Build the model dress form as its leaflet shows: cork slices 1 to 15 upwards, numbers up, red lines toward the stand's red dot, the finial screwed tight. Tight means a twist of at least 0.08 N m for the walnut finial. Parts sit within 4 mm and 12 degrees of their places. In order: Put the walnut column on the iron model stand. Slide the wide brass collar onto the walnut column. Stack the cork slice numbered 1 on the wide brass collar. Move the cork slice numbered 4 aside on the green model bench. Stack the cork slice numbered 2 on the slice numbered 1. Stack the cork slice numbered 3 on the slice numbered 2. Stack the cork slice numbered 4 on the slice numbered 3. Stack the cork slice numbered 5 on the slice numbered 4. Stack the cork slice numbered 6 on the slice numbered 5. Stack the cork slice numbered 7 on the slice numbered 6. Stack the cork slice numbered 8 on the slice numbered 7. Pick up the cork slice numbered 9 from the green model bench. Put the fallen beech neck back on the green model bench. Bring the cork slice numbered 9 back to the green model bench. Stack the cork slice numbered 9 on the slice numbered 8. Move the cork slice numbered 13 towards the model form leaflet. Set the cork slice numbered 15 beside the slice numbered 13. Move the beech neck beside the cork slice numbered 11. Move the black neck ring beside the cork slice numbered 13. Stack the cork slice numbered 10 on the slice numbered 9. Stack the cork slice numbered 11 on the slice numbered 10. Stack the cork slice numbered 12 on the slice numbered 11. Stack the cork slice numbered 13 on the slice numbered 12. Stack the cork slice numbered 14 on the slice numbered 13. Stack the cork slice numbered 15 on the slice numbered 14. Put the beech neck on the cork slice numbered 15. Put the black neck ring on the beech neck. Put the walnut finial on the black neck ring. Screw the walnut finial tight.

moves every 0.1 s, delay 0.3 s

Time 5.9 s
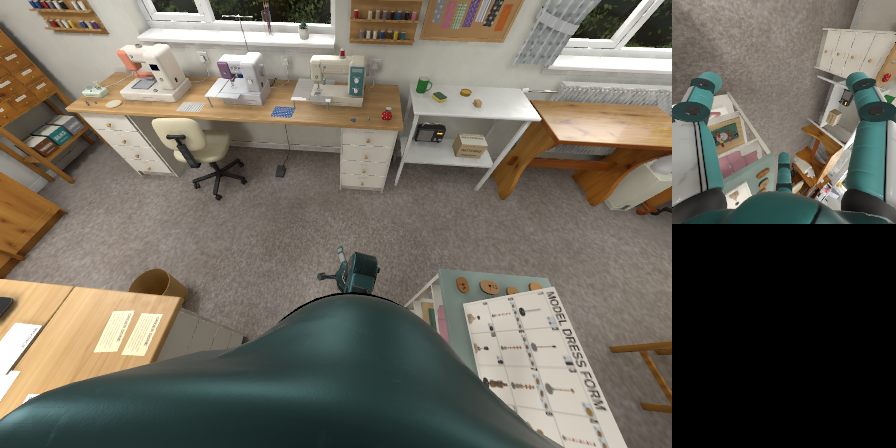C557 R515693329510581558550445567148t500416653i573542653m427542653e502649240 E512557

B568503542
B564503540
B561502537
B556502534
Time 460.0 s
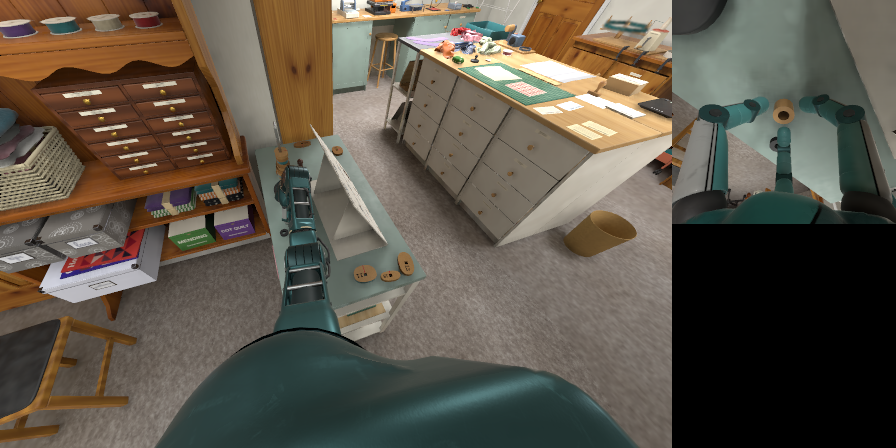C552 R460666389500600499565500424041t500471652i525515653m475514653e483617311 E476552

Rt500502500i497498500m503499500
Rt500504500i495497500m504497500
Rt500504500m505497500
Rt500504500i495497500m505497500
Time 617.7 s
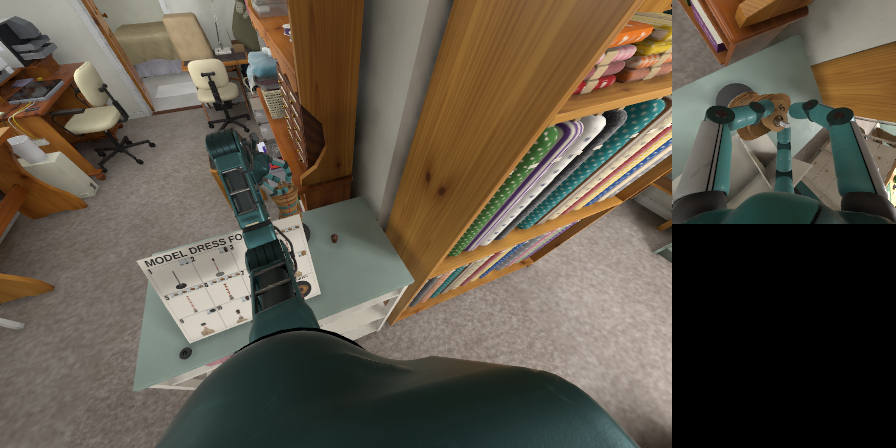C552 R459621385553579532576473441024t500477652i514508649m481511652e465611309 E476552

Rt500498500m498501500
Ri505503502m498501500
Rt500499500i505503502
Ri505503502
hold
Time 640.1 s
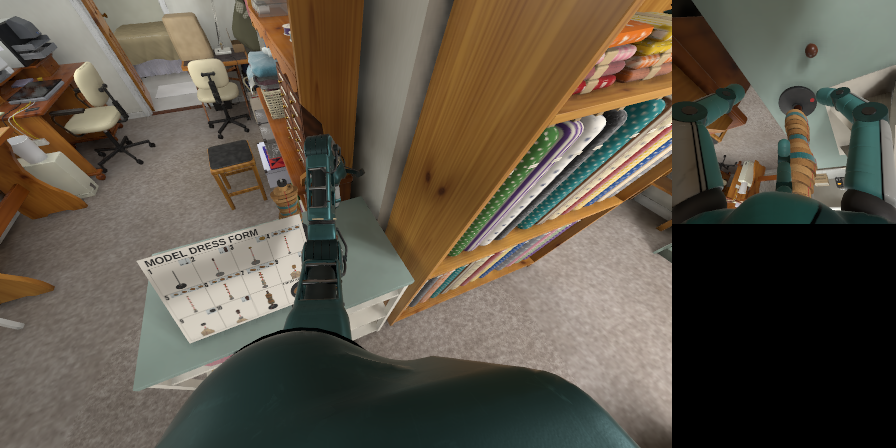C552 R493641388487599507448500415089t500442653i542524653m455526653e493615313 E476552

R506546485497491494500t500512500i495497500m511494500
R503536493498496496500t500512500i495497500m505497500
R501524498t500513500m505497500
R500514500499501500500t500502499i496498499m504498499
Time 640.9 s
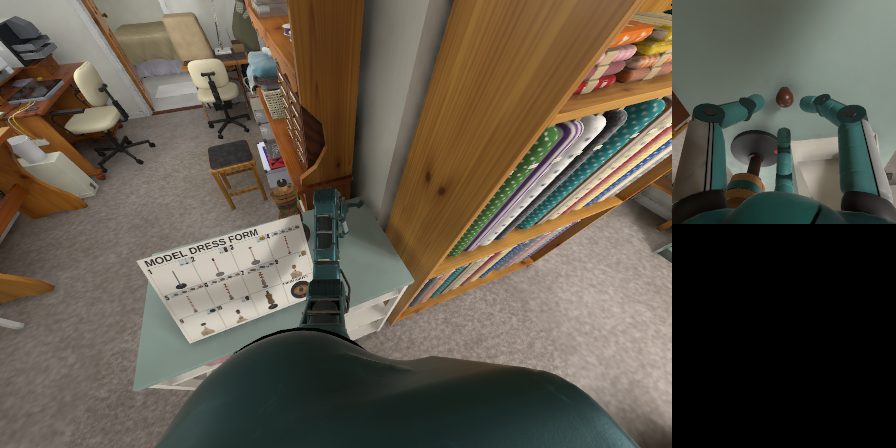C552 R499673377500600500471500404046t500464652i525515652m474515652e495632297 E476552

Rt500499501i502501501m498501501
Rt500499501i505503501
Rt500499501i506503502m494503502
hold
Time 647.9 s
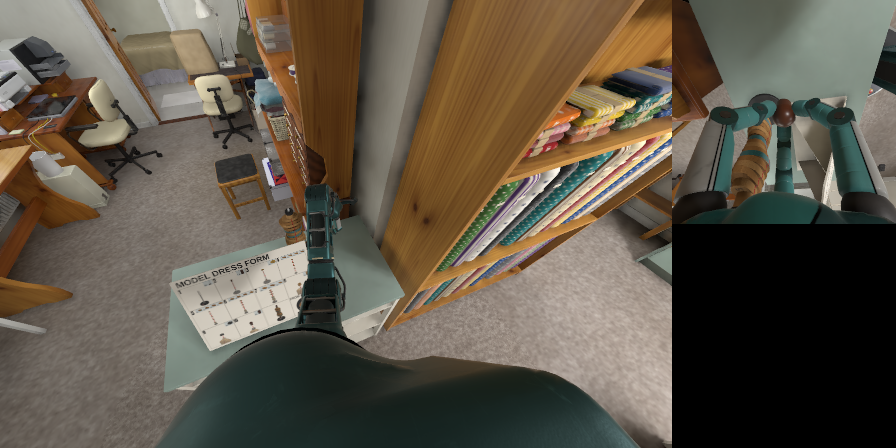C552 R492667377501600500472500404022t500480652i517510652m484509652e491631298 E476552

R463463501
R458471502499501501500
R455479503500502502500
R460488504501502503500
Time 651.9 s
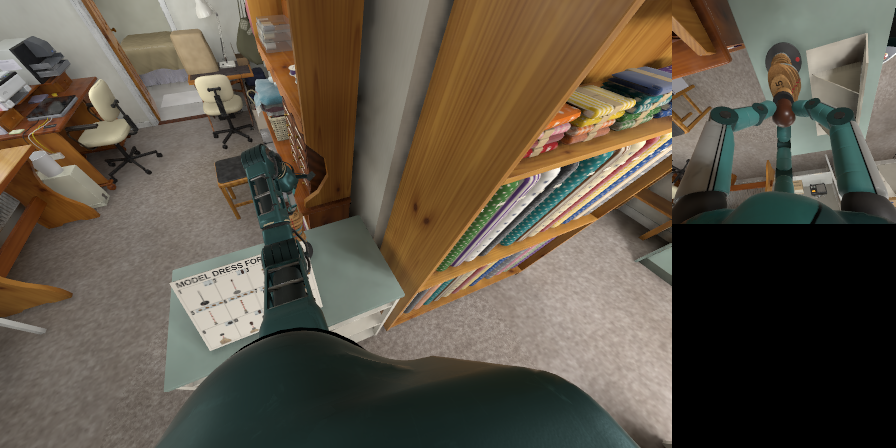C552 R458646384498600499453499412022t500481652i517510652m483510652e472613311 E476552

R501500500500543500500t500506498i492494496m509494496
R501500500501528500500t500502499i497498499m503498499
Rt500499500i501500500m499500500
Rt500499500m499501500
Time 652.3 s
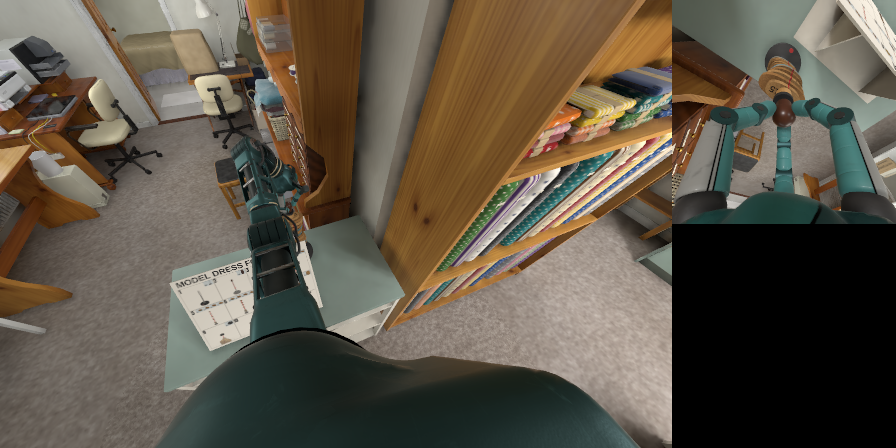C552 R458646384498600500408498462022t500480652i517510652m483510652e467601316 E476552

Rt500498500i501501500m499501500
Rt500498500i502501500m498501500
Rt500496500i503502500m497502500
Rt500498500
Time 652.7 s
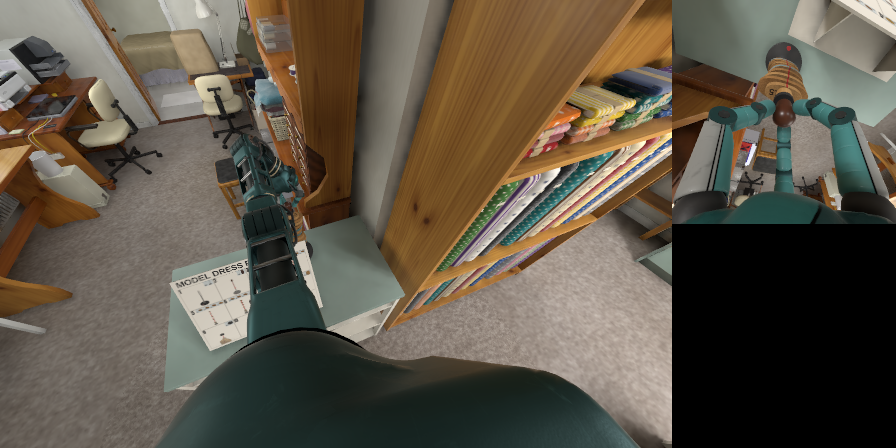C552 R458646385499600501403499477026t500479652i518511652m481511653e466594319 E476552

Rt500498500i502501500m497501500
Ri502501500
Rt500499500
Rt500499500
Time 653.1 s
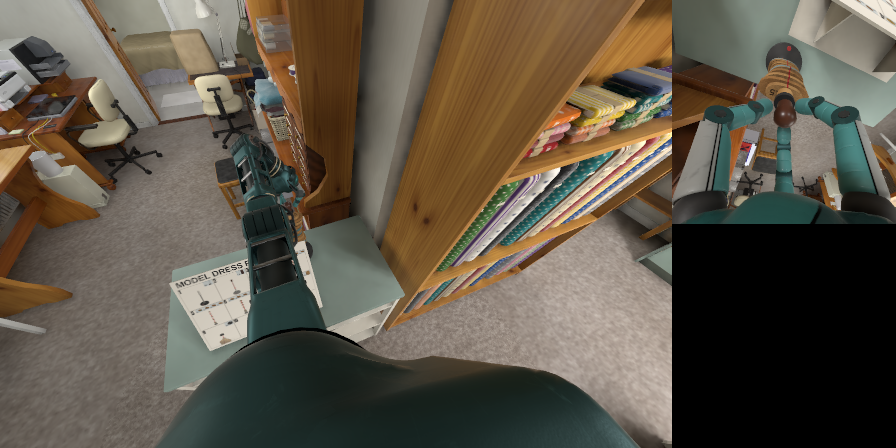C552 R458646384498600501403499477033t500475652i521512652m478513653e466594319 E476552

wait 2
R500500500502487500500
R500500499504473499500
R500500498506466499500
R500499498507463500500
R501500498507462501500
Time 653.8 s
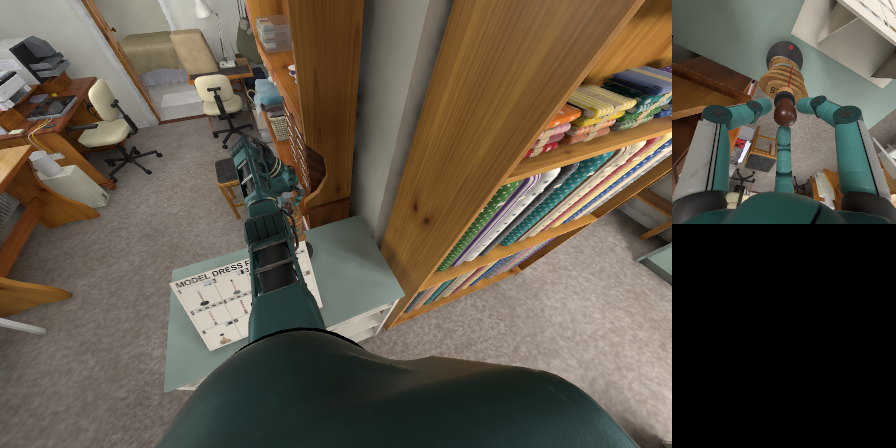C552 R458646385498600502406499465036t500474652i523513652m477513653e466597317 E476552

R502500499507462502500
R502500500507461503500
R501500500506461504500m501499499
R502500500506461505500t500501500i498499499m503498499
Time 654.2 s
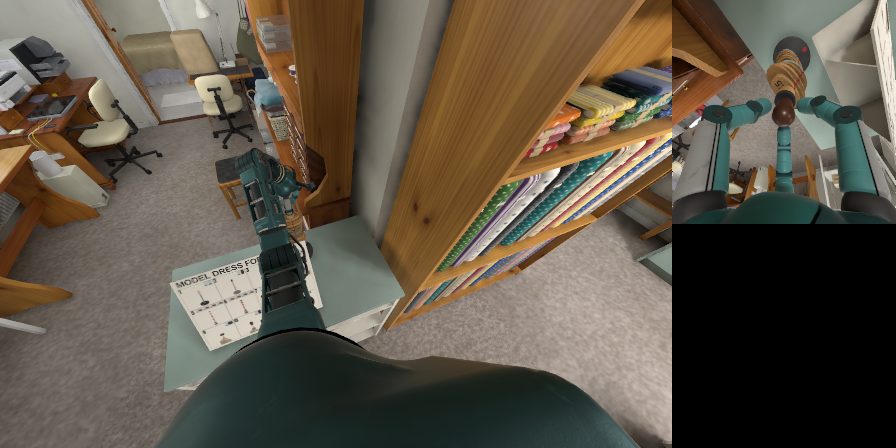C552 R458646384494599511438505421036t500474652i523513652m477513653e471615309 E476552

R502499500505461505500t500504499i494496498m507496498
R502500500503472504500t500502500i498499500m502499500
R501500500501489503500t500504501i497498501m503499501
R500501500500500501500t500503501i498499501m499501501
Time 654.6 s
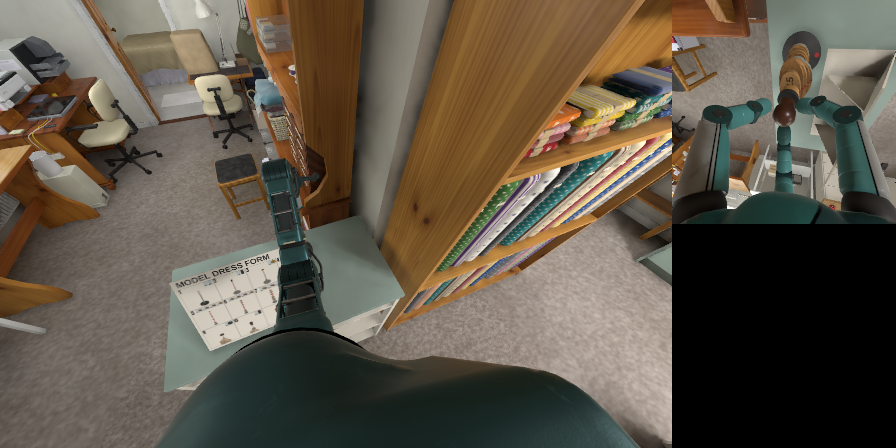C552 R458646384482597513491511401033t500475652i522513652m479512652e479624304 E476552

R500500500500504500500t500500499i499499499m502499499
R499500499500514500500t500502498i495497497m507496497
R499500499500530501500t500504497i493496496m509495495
R499500499500542500500t500505498i493496497
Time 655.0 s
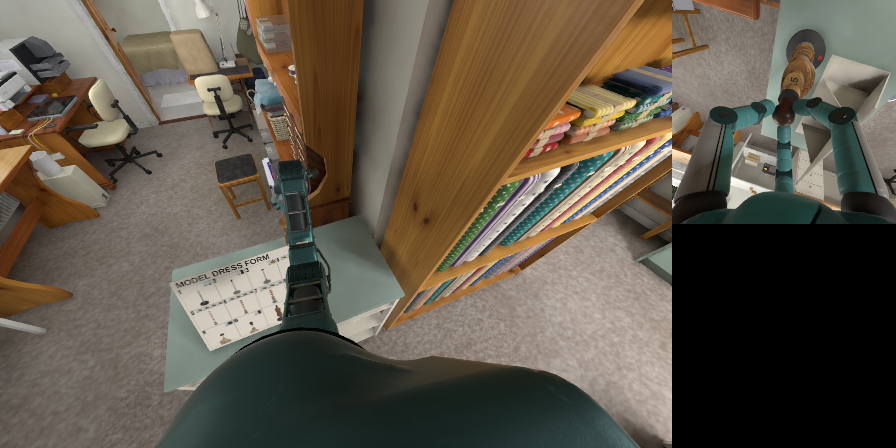C552 R458645384477597512506513401027t500479653i519511653m480511653e484625304 E476552

R498500499500547500500t500506498i493496497m509495496
R498500500500549500500i492495496m510494495
R498500500500550500500t500507497
R498499500500550499500
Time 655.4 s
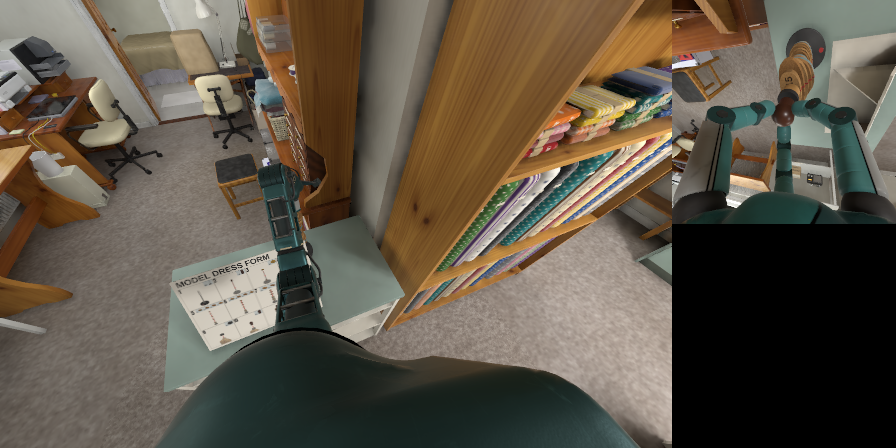C552 R458646384484597520461513409024t500479651i517510651m482510652e479626302 E476552

R498499501499550499500
R499499501500544499500
R499499501500534500500
R499499501500528500500
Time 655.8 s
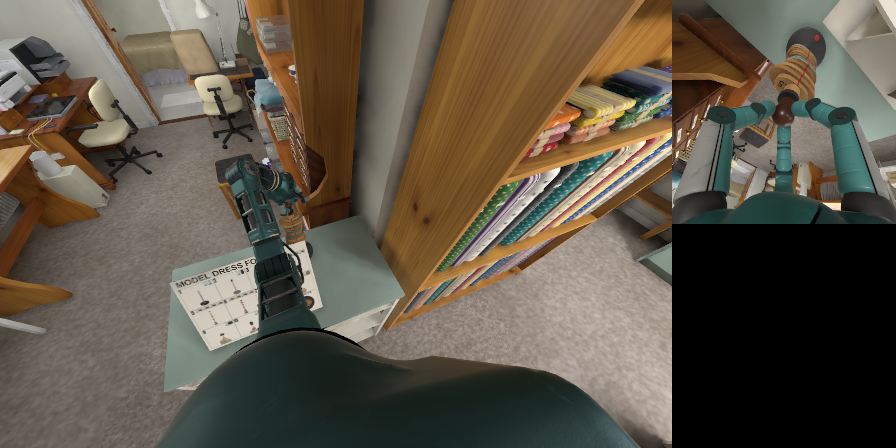C552 R458646384502597526410513458023t500479651i517510651m482510652e468619305 E476552

R500499502500526501500t500506498i493496497m509495496
R501499501500516500500t500503499i497498498m504498498
R501499500500502500500t500499500i500500499m499500500
R501500500500488500500i501500500
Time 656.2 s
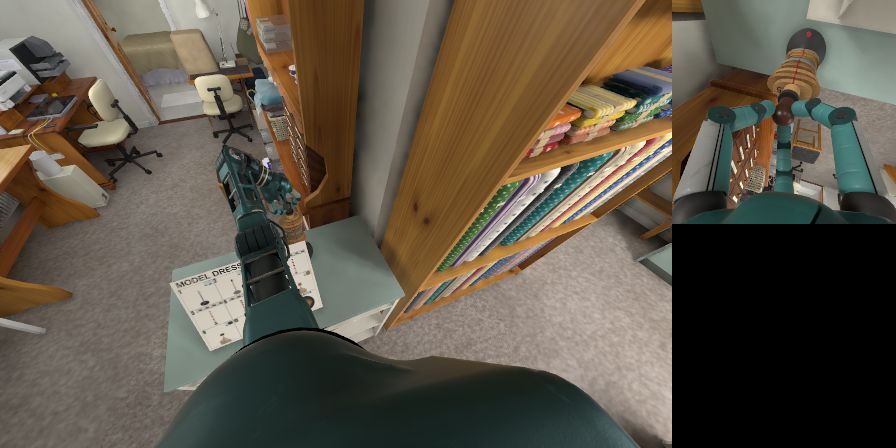C552 R458646384515597522401513507023t500479651i517510651m483510651e461602313 E476552

R501500500500476501500t500498500m499501500
R502500499500468500500
R503501499500461500500
R502501499500454500500t500501500
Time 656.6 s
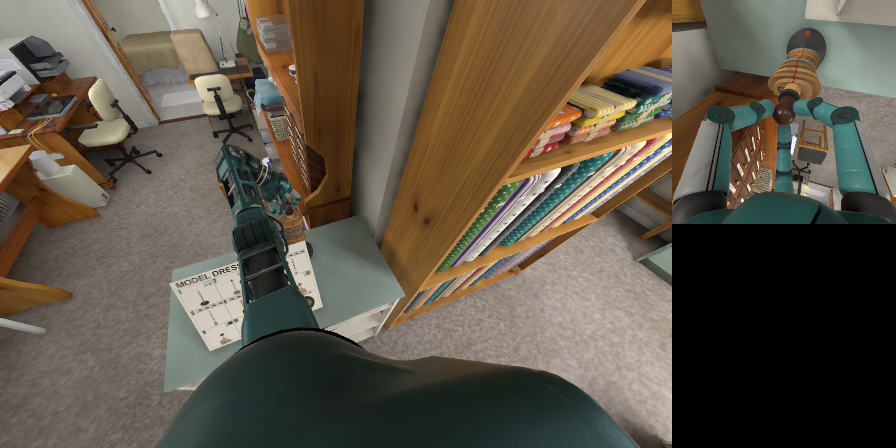C552 R458646384514597522401513504027t500478651i519511651m482511652e461599314 E476552

R502501500500450500500
R503500500501450500500
R503500500501450500500
R502500501501450500500
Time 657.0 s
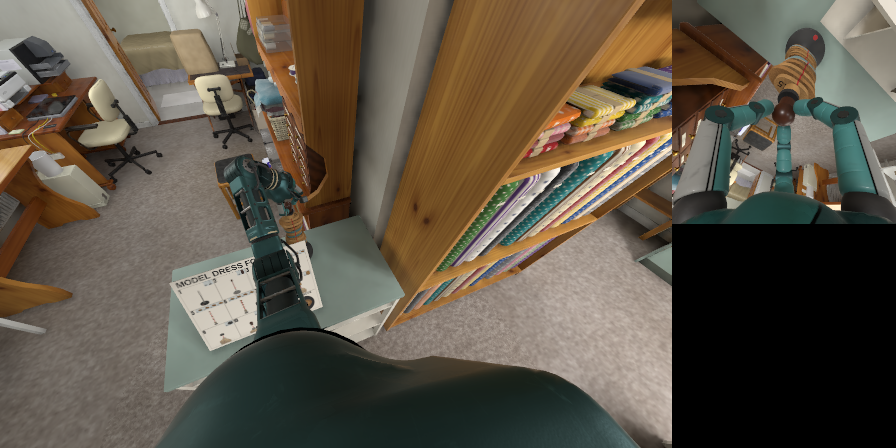C552 R458646384498597525416512446028t500477651i519511651m481511652e467617306 E476552

R502500502500450500500
R501500502500454500500t500501501i500500501m501499501
R501500501500472501500t500500501m501499500
R500500500500492501500t500503498i495497498m506497497
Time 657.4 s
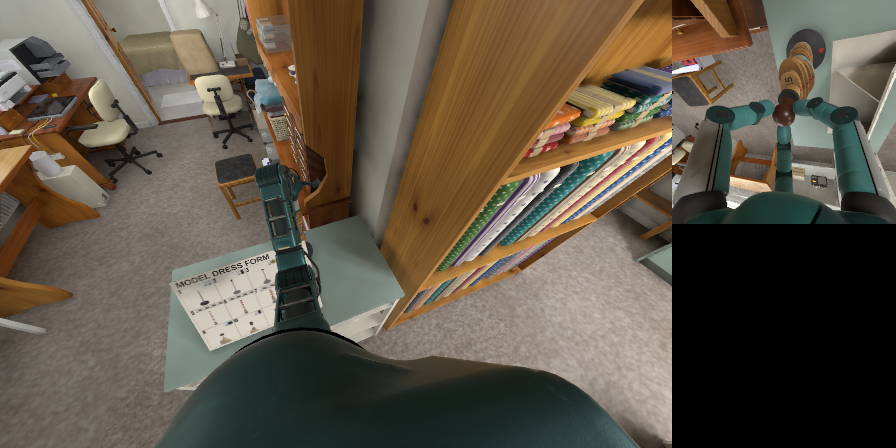C552 R458646384482597518475513404027t500478651i519511651m481511652e478626302 E476552

R500500499500502500500t500507497i490494496m511494495
R499500499500506500500t500506497i492495496m509495495
R499500499499520501500t500503499i495497498m507496497
R499500498499535501500
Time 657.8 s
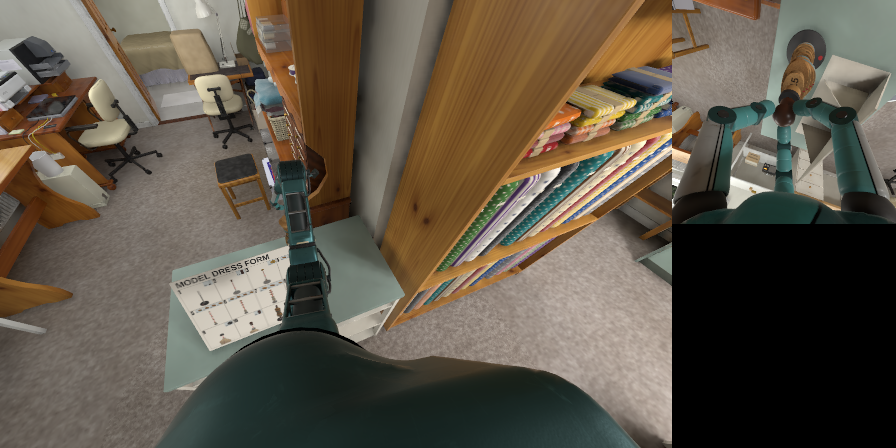C552 R458646384477597512507513401025t500479651i518510651m481511652e484625304 E476552

R498500498500545500500t500503499i494497497
R498500499500549499500t500505498i493496497m509495496
R497500499500550499500t500506497i492495496m510494495
R497500500500550500500
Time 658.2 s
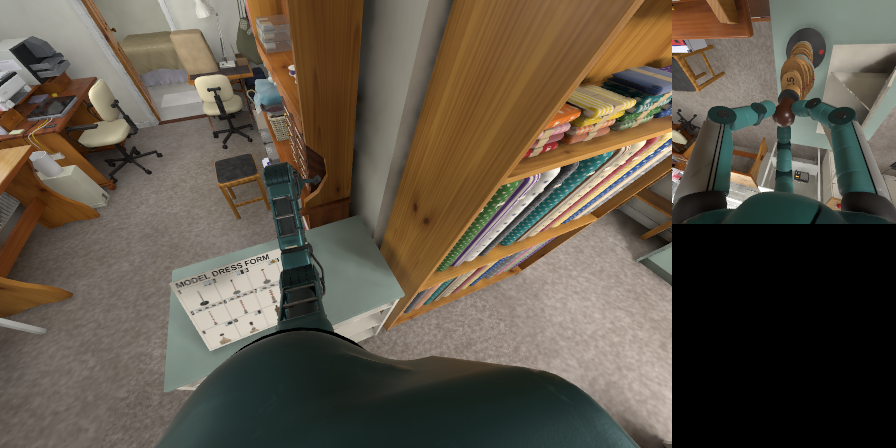C552 R458646384481596518471513405024t500479651i517510651m481511652e480626302 E476552

R497500500500550500500
R498500501499549500500t500506498
R498499501499540499500
R498499501500531499500
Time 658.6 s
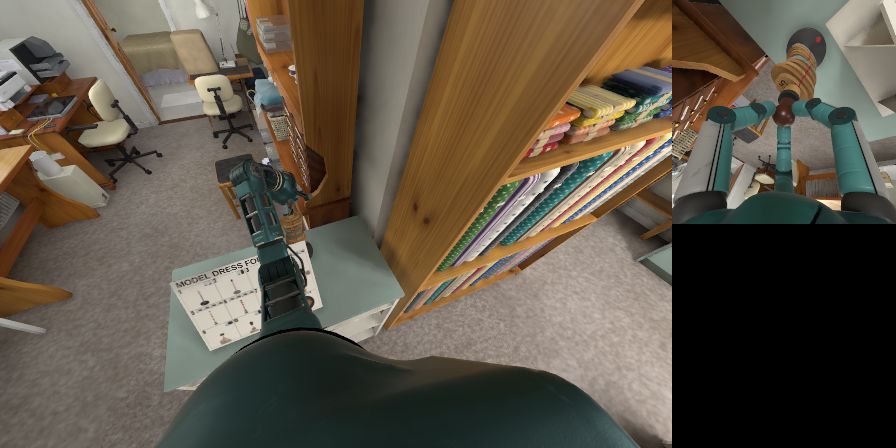C552 R458646384498596526415513449024t500480651i517510651m482510651e470621304 E476552

R499500502500527500500
R499499502500523501500t500504498i494496497m507496497
R500499501499511500500t500501499i498499499m502499499
R500499501499500500500t500499500i501500500m499500500
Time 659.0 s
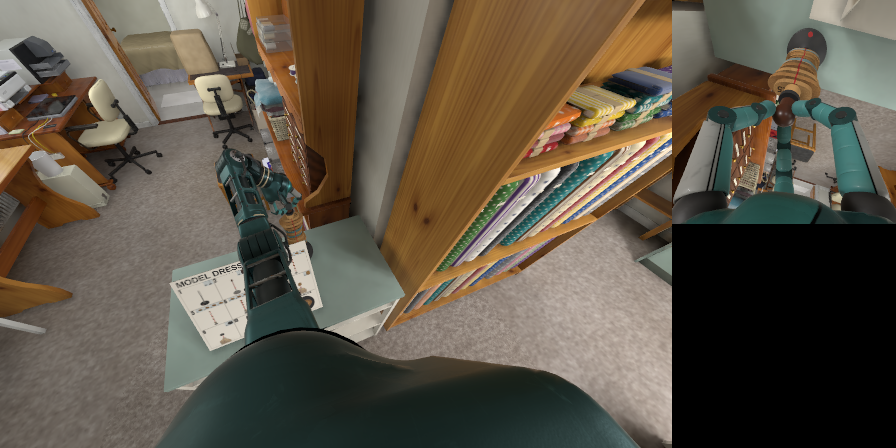C552 R458646384513596523401513501024t500480651i517510651m482510651e462605312 E476552

Rt500499500m499501500
Rt500499500i501500500m498501500
Rt500499500
hold
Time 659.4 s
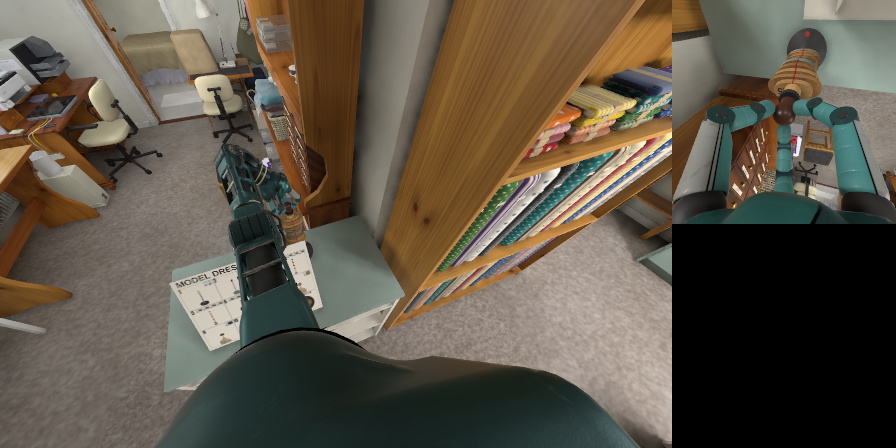C552 R458646384516596521402513514027t500478651i519511651m481511652e460595316 E476552

R500501500500497500500
R500501499500486500500
R501501499500475500500
R502501498500467500500
R503500499500459500500
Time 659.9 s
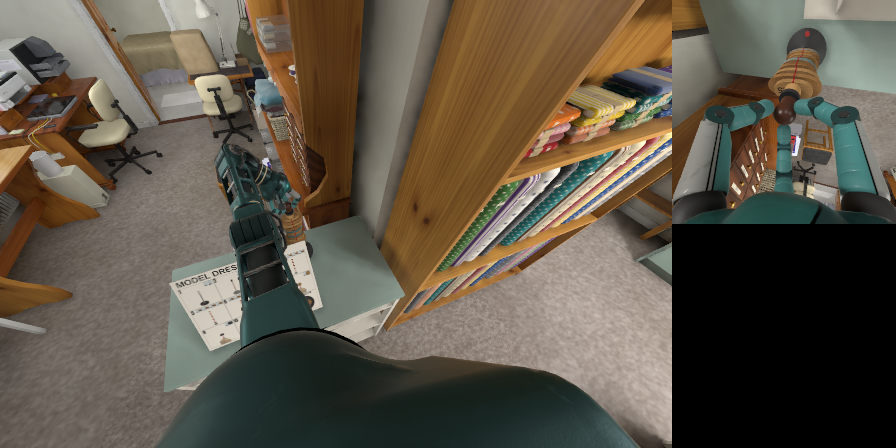C552 R458645384516596521402513512029t500477651i520511652m480512652e460597315 E476552

R503500499500453500500
R502500500500450500500
R502500500500450500500t500499500i501501500m499501500
R503500501501450500500t500498501i502501501
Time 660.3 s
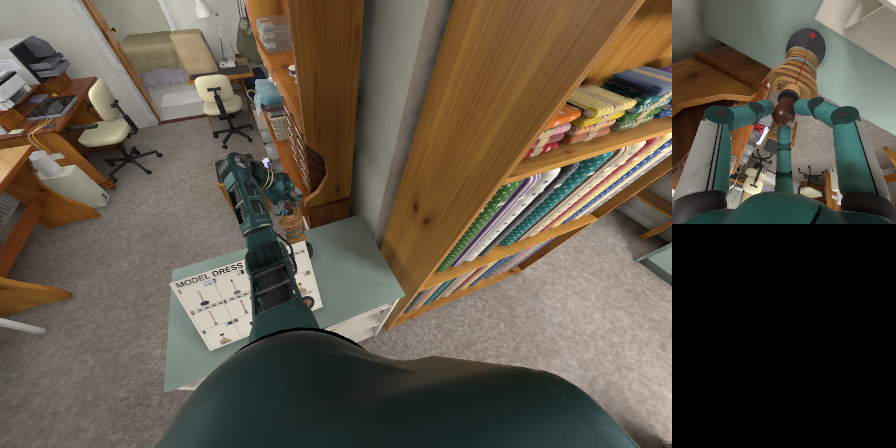C552 R458646384504597525407513466029t500477651i520511651m480512652e466614307 E476552

R502500501501450500500
R502500501500450500500t500498501m499501501
R501500502500458501500t500503501i497498501m502499501
R501499502t500504500i496498500m503498500
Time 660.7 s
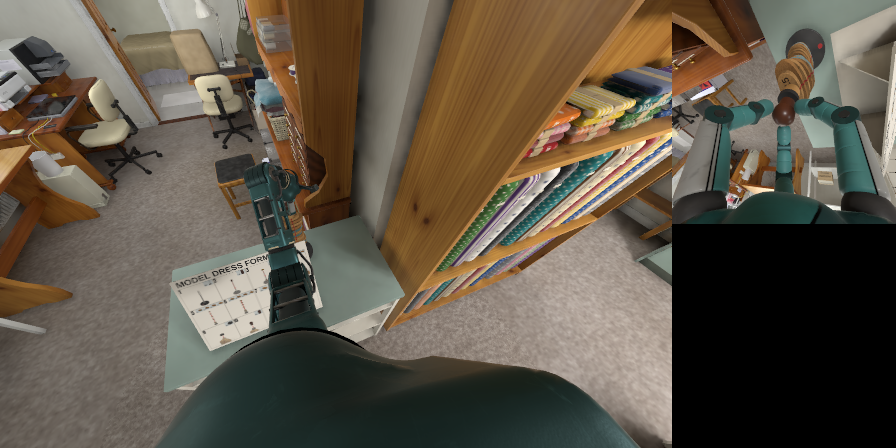C552 R458646384486597521454513412031t500476651i520512652m479512652e476625302 E476552

R500500500t500505500m504498500
R499500499500502500500t500503499i496497498m504498499
R499500499500510500500t500506497i492495496m508495496
R499501498500525500500t500509496i488493494m512493494
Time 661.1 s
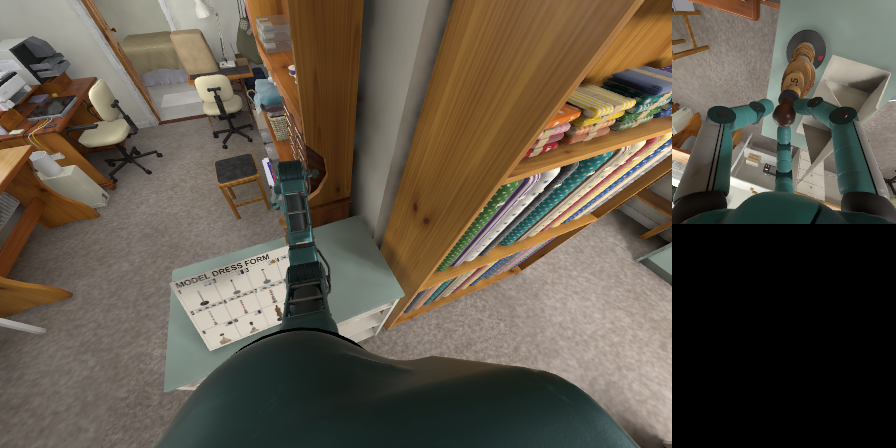C552 R458646384477597511507513401028t500478653i519511653m480512652e483625304 E476552

R499500498500538500500
R498500498500546500500
R498500499500550500500
R497500499500550500500
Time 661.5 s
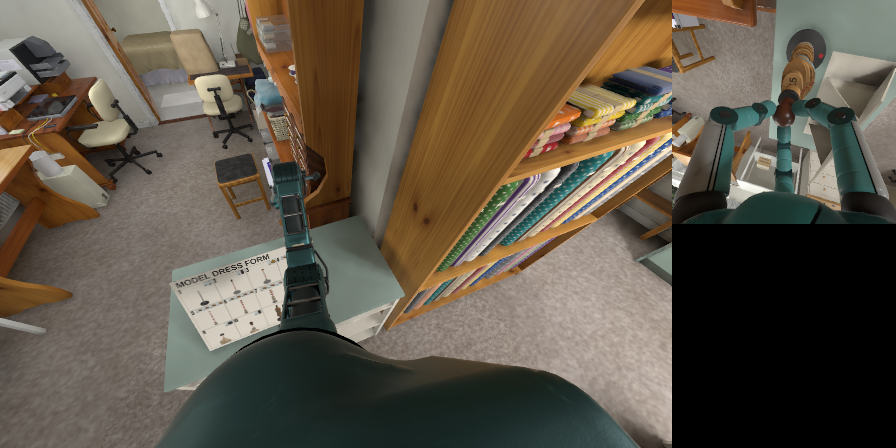C552 R458646384480597517483513402023t500480652i517510652m482510652e479626302 E476552

R497500500499550500500
R497500500499550500500
R498500501500547499500
R498500501500538499500
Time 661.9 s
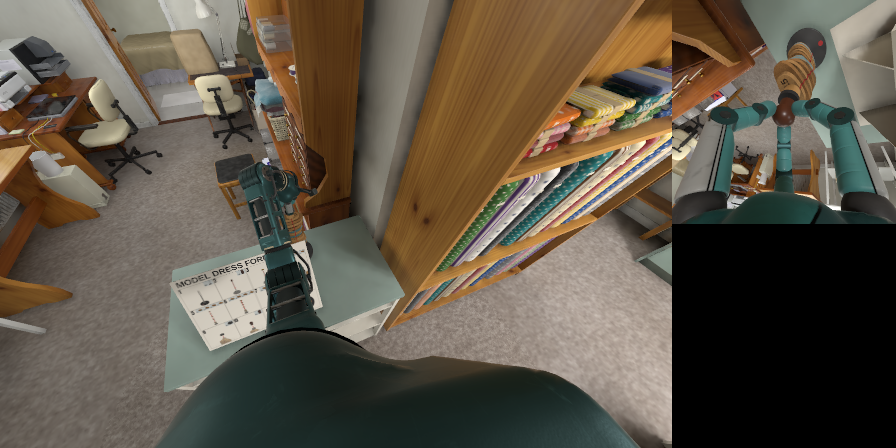C552 R458646384493596526429513431023t500480652i517510652m482510652e472623303 E476552

R498500501499530500500
R499500502499527501500
R500500501500519500500t500504498i495497498m505497498
R500500501500506500500t500500499i499500500m500500501
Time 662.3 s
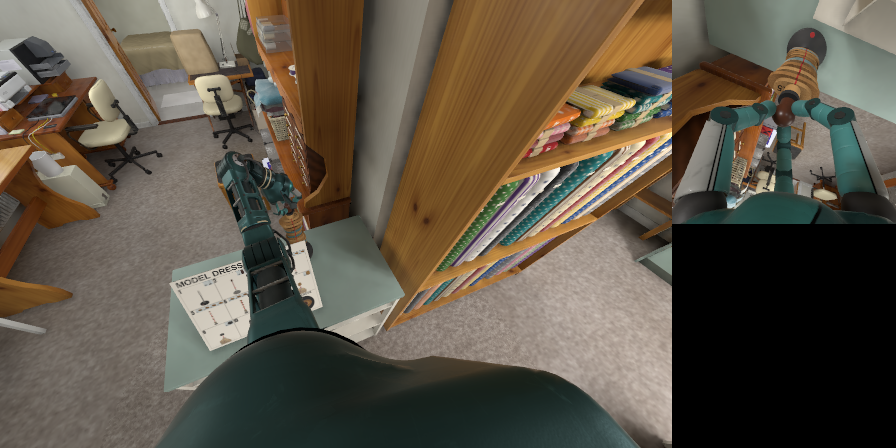C552 R458646384510596525401513490023t500481652i517510652m482510652e463608311 E476552

R500500501499491500500t500499500i501500500m499500500
R501500500499478500500t500499500i501501500m499501500
R502500499500470500500t500498500i501501499m498501499
R502501499500462500500t500498500i502501500m497502500
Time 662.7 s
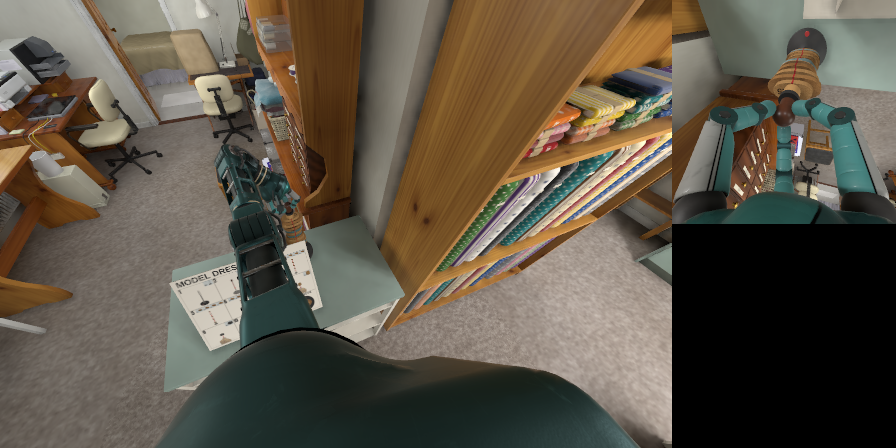C552 R458646384516596521402513515024t500480652i517510652m482510652e460596316 E476552

R502501500500455500500t500498500i502501500
R503500500500451500500t500499500m499500500
R503500499500450500500t500499500m499500500
R503500500501450500500t500499500i501501500
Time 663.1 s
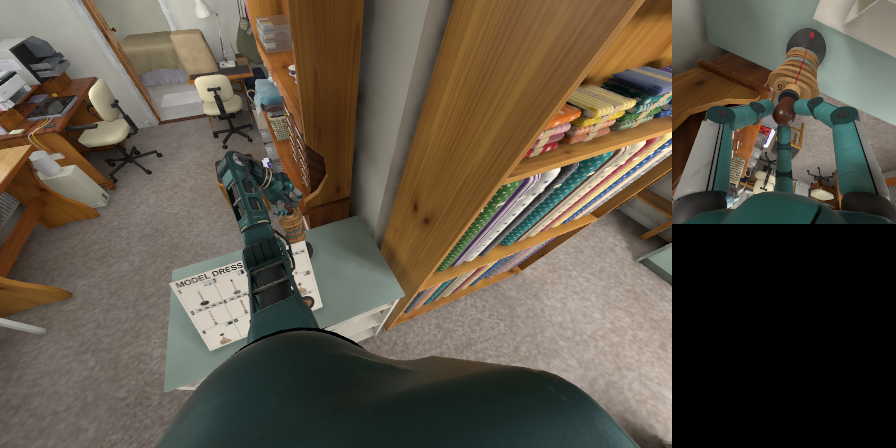C552 R458646384506597525404513474029t500477652i520511652m480512652e464612308 E476552

R502500501501450500500
R502500501500450500500t500499500
R501500501500452500500t500501500i499500500
R501500502500468501500t500504500i497498500m503498500
